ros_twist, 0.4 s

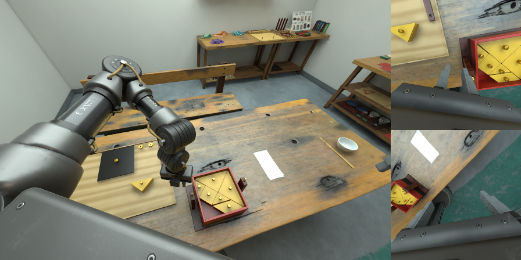R 433 -462 1209, 0 0 -100, 0 -100 0, 110. L 330 147 972, 0 0 -100, 15 -99 0, 28. Base. Head 16 48. Camera 126 21 1551, 64 18 -74, 27 -96 0

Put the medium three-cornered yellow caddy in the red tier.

right_twist: {linear: {x: 0.000, y: 0.000, z: 0.000}, angular: {x: 0.00, y: 0.00, z: 0.00}}
right_gripper: {position: 0.110}
left_twist: {linear: {x: 0.005, y: 0.299, z: -0.105}, angular: {x: 0.00, y: -0.01, z: -0.01}}
left_gripper: {position: 0.028}
cmd_vel: {linear: {x: 0.000, y: 0.000}, angular: {z: 0.000}}
head: {pan: 0.00, tilt: 0.00}
